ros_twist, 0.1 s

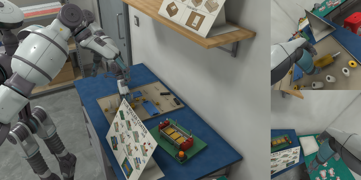R 637 -106 646, 0 0 -100, 100 0 0, 119, tips 21 -14 152, 30 130 154, 6 130 155. L 400 432 79, 1 0 -100, -73 69 0, 58, tips 21 -19 153, 29 -97 155, 6 -97 155. Base. Camera 1058 -808 1118, -34 76 -56, 92 38 -6

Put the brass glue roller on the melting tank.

right_twist: {linear: {x: 0.000, y: 0.000, z: 0.000}, angular: {x: 0.00, y: 0.00, z: 0.00}}
right_gripper: {position: 0.119}
right_thumb: {thumb_x: 0.000, thumb_y: 0.000, thumb_z: 0.000}
right_index: {index_x: 0.000, index_y: 0.000, index_z: 0.000}
right_middle: {middle_x: 0.000, middle_y: 0.000, middle_z: 0.000}
left_twist: {linear: {x: -0.001, y: -0.001, z: -0.106}, angular: {x: 0.00, y: 0.00, z: 0.00}}
left_gripper: {position: 0.058}
left_thumb: {thumb_x: 0.000, thumb_y: 0.000, thumb_z: 0.000}
left_index: {index_x: 0.000, index_y: 0.000, index_z: 0.000}
left_middle: {middle_x: 0.000, middle_y: 0.000, middle_z: 0.000}
cmd_vel: {linear: {x: 0.000, y: 0.000}, angular: {z: 0.00}}
